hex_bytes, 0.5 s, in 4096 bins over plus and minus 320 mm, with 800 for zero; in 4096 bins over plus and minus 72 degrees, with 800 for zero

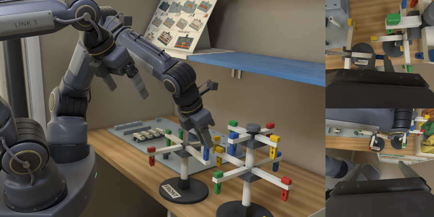R -86 192 839, 38 83 40, 72 0 -69, 110. L 133 370 944, 39 89 25, 45 5 -89, 23. Base. Camera 597, 0 28 96, 100 -2 0

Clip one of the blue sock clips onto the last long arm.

8008008008008008000007EC803827800800800DD6800800800
